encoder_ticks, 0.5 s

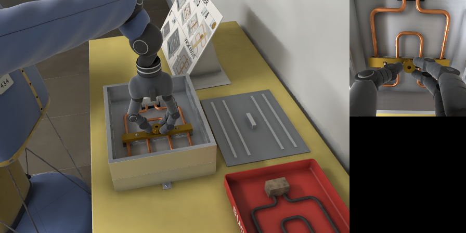R joints 133 37 -116 120 -74 29 155, 637 -169 923, 0 0 -100, 97 25 0, 18, tips 0 -21 176, 15 20 178, -15 19 177. Torso joints 444. Camera 795 -886 1580, -11 75 -65, 99 10 -5
3557,2465,726,3417,1204,2377,3813,18,0,-21,176,15,20,178,-15,19,177,444

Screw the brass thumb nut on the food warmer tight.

3575,2459,708,3414,1216,2388,3752,29,0,-26,176,15,25,178,-15,24,177,444
